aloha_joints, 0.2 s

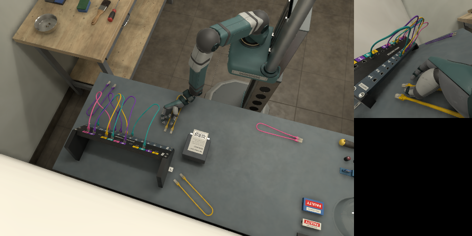R joints -55 63 114 -71 77, 375 514 862, -6 93 -35, 100 7 0, 12, tips 15 28 124, 15 66 125, 6 44 75. Torso joints 672. Base. Camera 125 932 2090, 16 -35 -93, -95 -30 -5
[-0.961, 1.103, 1.988, -1.233, 1.349, 0.13, 0.015, 0.028, 0.124, 0.015, 0.066, 0.125, 0.006, 0.044, 0.075, 0.672, 0.000, 0.000, 0.000]

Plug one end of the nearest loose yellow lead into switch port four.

[-0.969, 1.128, 1.944, -1.218, 1.351, 0.12, 0.015, 0.028, 0.124, 0.015, 0.066, 0.125, 0.006, 0.044, 0.075, 0.672, 0.000, 0.000, 0.001]
